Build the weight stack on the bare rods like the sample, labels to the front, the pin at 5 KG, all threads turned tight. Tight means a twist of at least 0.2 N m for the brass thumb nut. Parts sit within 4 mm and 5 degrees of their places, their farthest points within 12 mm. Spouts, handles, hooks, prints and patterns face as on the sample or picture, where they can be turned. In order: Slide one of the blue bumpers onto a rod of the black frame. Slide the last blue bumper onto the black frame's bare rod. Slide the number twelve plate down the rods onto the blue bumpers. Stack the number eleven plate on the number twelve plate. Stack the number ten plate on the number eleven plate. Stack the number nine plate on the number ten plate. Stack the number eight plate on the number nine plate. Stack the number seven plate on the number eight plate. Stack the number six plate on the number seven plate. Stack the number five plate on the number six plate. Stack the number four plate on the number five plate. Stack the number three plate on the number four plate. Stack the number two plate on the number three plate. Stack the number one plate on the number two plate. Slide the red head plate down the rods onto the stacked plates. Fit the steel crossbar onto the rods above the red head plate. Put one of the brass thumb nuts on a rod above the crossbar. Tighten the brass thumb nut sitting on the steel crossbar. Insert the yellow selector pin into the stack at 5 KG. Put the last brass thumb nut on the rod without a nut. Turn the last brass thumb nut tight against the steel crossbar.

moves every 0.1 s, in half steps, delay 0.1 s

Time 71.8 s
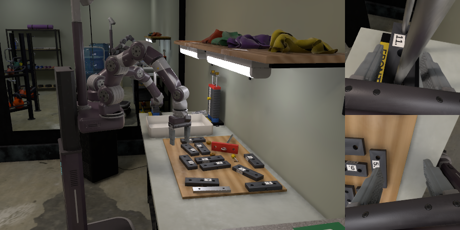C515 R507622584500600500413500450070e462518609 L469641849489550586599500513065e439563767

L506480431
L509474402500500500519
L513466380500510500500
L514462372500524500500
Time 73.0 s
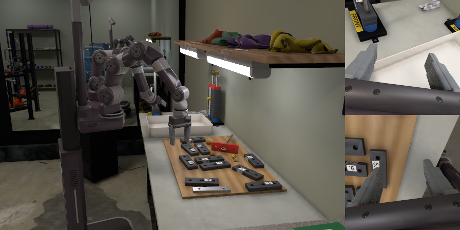C515 R507622584500600500413500450070e462518609 L479620773542549576588500452084e426528725

L503468363499538502500
L501468363497538501500
L496468363498538499500
L493470361498538499500
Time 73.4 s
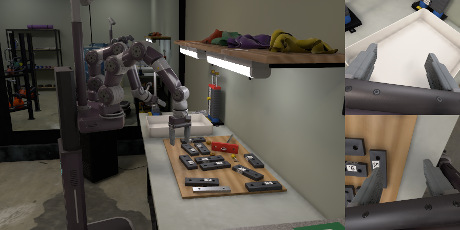C515 R507622584500600500413500450070e462518609 L479613743561549562571500430084e417521713

Re500502500 L491470361500536500500e462472455
L488470362499536502500e462474459
Re501500498 L487472366499534502500e465478464
L485474371497532501500
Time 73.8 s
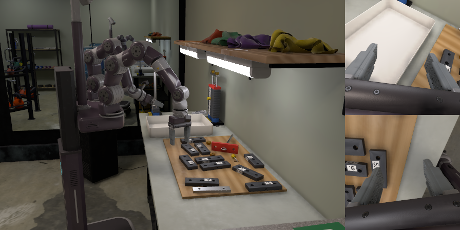C515 R507622584500600500413500450070e462518609 L477607714574550545551501414084e409516704

L486478393498526499500
L489484425498520499500
L493490458
L496496483499506502500
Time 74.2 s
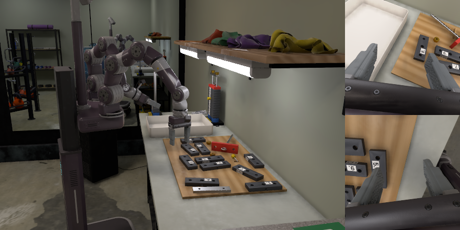C515 R506622584500600500413500450070e462518609 L475604697580550534539500408084e405514700

hold
hold
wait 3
L500500504
hold
